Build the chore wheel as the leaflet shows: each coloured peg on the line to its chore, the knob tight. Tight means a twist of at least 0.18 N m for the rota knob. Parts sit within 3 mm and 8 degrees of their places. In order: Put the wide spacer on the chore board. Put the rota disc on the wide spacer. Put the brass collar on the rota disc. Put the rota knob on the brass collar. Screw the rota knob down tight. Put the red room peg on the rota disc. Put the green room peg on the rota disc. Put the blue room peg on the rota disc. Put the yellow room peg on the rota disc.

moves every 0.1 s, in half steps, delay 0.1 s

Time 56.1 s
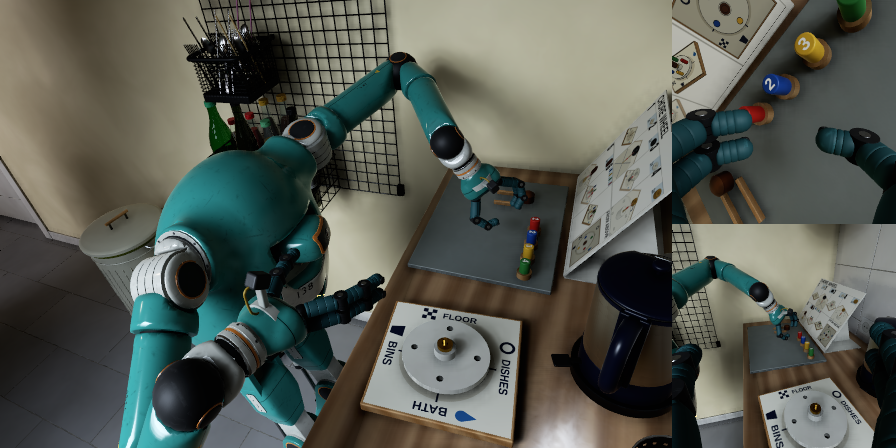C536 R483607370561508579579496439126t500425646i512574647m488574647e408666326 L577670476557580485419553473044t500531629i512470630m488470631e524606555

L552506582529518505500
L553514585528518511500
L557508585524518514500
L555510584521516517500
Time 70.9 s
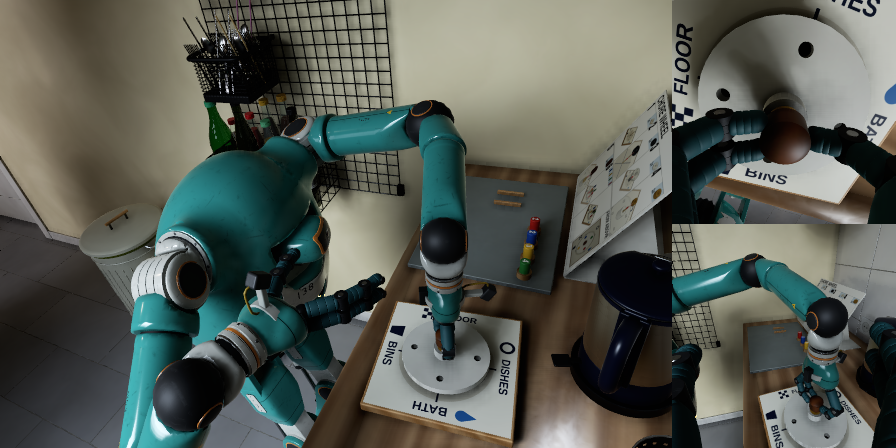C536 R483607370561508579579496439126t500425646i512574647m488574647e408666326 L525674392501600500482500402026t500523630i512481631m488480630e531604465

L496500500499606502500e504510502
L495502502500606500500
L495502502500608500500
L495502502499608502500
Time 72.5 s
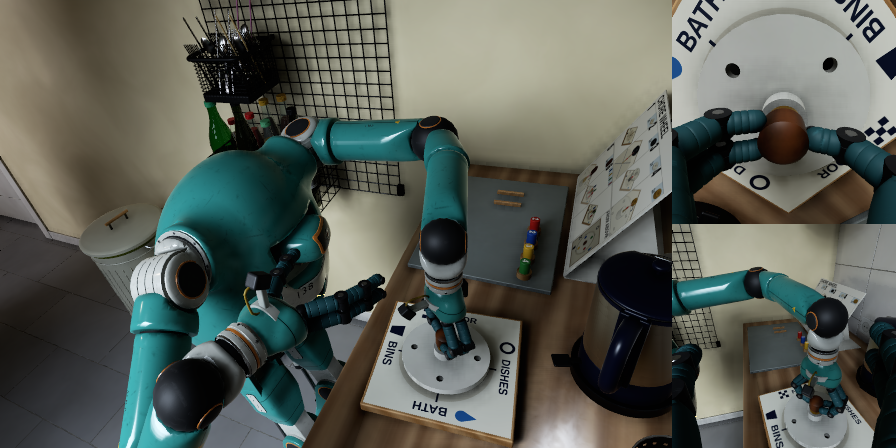C536 R483607370561508579579496439126t500425646i512574647m488574647e408666326 L525674392500600499466501594026t500522630i512480631m488479630e533613466

L497502501502496501500t500495497i500505498m500507497
L497502501502494501500t500498499i500502499m500502499
L497502501500490500500t500501500i500499500m500499500
L497502501500484500500t500502500i500498500m500498500
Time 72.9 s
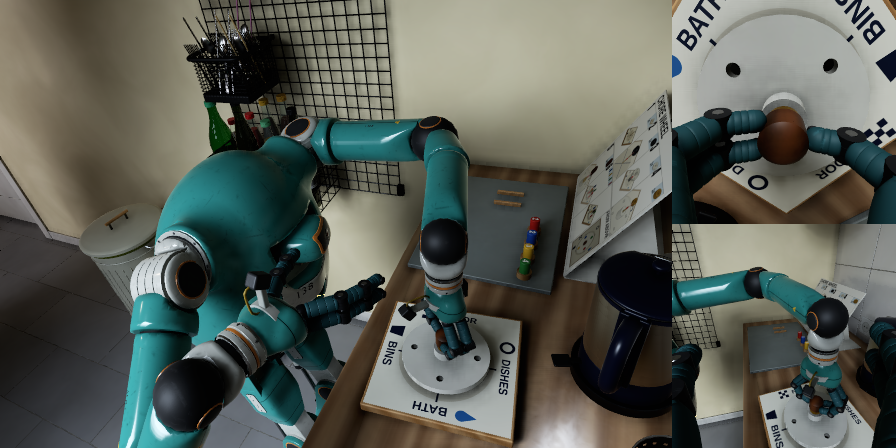C536 R483607370561508579579496439126t500425646i512574647m488574647e408666326 L525674392500600500464500593026t500523630i512480631m488479630e533613466

L498500499500468500500t500503500i500496500m500497500
L500500500500450500500t500505500i500495500m500496500
L500500500500428500500i500495500m500495500
L500500500500408500500m500497500
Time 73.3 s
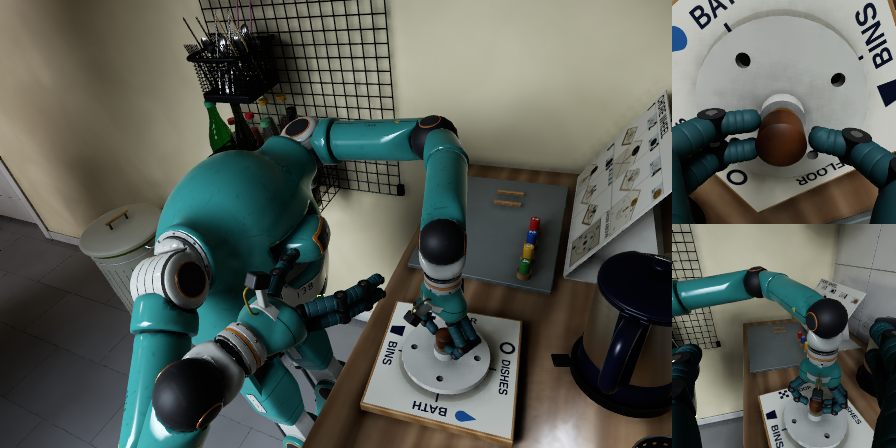C536 R483607370561508579579496439126t500425646i512574647m488574647e408666326 L525675392500600500437500578035t500527630i512475631m488475630e533612466

L500500500502400501500m500499500
L502500501502400501500
L500500500500398500500e497482501
L500500500500398500500
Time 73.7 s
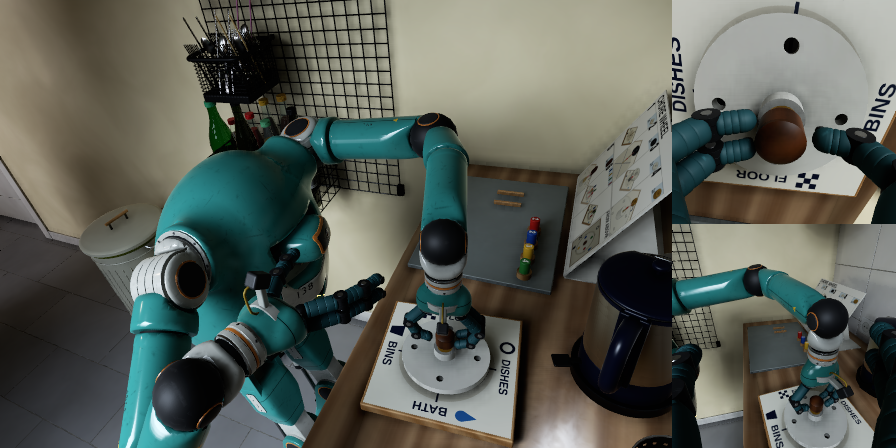C536 R483607370561508579579496439126t500425646i512574647m488574647e408666326 L525674392500600500401500514039t500529630i512473631m488473631e533611466

L500500500500400500500
L500500500500398500500
L500500500500398500500
L500500500500398500500
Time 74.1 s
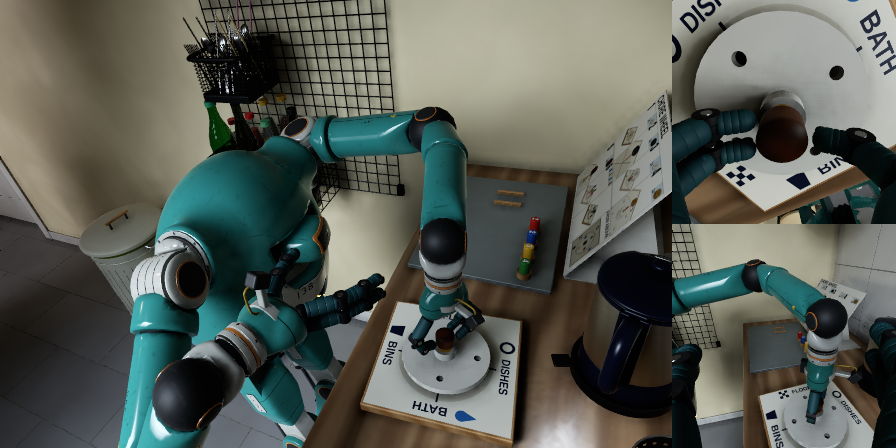C536 R483607370561508579579496439126t500425646i512574647m488574647e408666326 L525674392500600499420499440039t500529630i512473631m488473631e532607466

L500500500500398500500
L500500500502398501500
L500500500502398501500e491480496
L501500498500400500500
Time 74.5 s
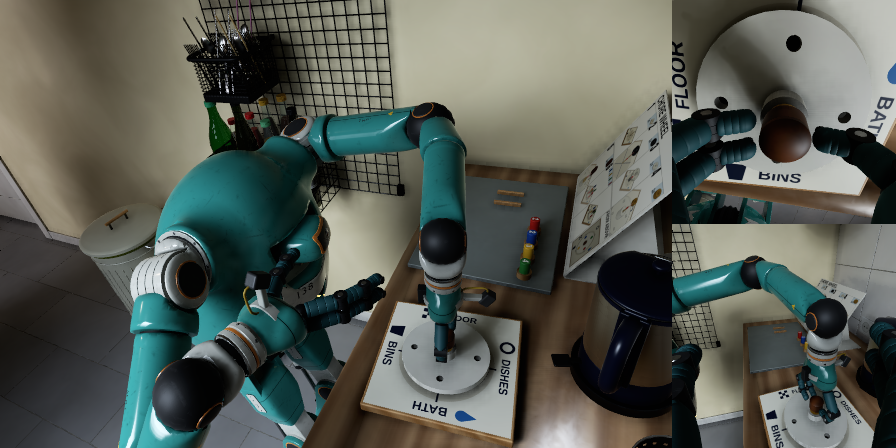C536 R483607370561508579579496439126t500425646i512574647m488574647e408666326 L525675392500600499485499401039t500529630i512473631m488473631e532605465

L500500500500400500500
L500500500500398500500
L500498500500398500500
L500500500502398501500
